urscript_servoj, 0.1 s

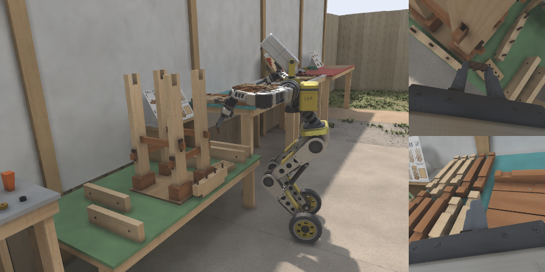R joints -15 79 47 43 -60 72 -68, 385 -739 483, 92 12 -37, 13 -99 2, 0. L joints 98 76 -98 126 -114 71 -110, 444 303 373, 50 2 -86, 23 -97 11, 31. Torso joints 246. Base. Camera -104 2093 846, 33 -90 -28, -94 -32 -5
servoj([-0.2552, 1.3822, 0.8238, 0.7455, -1.0458, 1.2493, -1.1911]) # right
rq_move(255) # right
servoj([1.7087, 1.3318, -1.7077, 2.2069, -1.9822, 1.2363, -1.9231]) # left
rq_move(183) # left
set_torso([0.246])
set_base([0.000, 0.000, 0.0000])

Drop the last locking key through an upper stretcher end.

servoj([1.7522, 1.3837, -1.6563, 2.1597, -1.8886, 1.1984, -2.1809]) # left
rq_move(255) # left
